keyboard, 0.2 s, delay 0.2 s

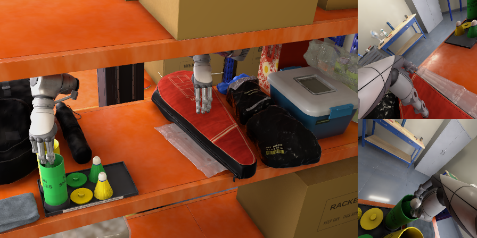R -347 863 1066, 0 100 -7, 3 -7 -100, 18, tips 15 30 134, 26 66 136, 6 62 135, -11 47 60. L 117 877 1454, 0 100 0, -15 0 99, 104, tips 9 10 133, 25 -112 135, 6 -113 135, -11 -113 131. Base. Camera 1064, 3 55 83, 100 -5 0

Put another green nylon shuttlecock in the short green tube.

R> z3 index 0 1 0 middle 0 1 0
